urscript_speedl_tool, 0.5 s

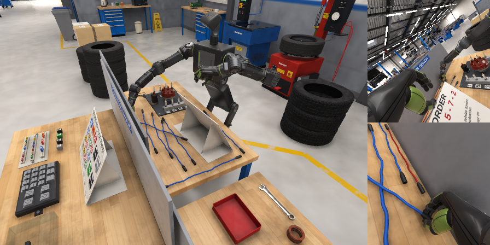R -400 862 1239, 0 100 -2, -51 -1 -86, 10, tips 15 32 125, 23 57 125, 7 57 126, -10 40 60, -21 40 55. L 98 505 1099, -43 89 15, 84 46 -30, 26, tips 15 -26 124, 24 -67 125, 6 -67 125, -10 -40 66, -21 -39 60. Base. Camera 1708, 0 59 81, 100 0 0

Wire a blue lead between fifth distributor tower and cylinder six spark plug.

speedl(in_tool([0.010, -0.015, -0.149, -0.02, 0.01, 0.10]), a=5) # right
rq_move(255) # right
set_thumb([0.000, 0.000, 0.000]) # right
set_index([0.000, 0.000, 0.000]) # right
set_middle([0.000, -0.002, 0.000]) # right
set_ring([0.000, 0.002, -0.007]) # right
set_little([-0.001, 0.001, -0.005]) # right
speedl(in_tool([-0.013, -0.037, 0.014, 0.13, -0.27, 0.30]), a=5) # left
rq_move(185) # left
set_thumb([0.000, 0.000, 0.000]) # left
set_index([0.000, 0.000, 0.000]) # left
set_middle([0.000, 0.000, 0.000]) # left
set_ring([0.000, 0.000, 0.000]) # left
set_little([0.000, 0.000, 0.000]) # left
set_base([0.000, 0.000, 0.000])
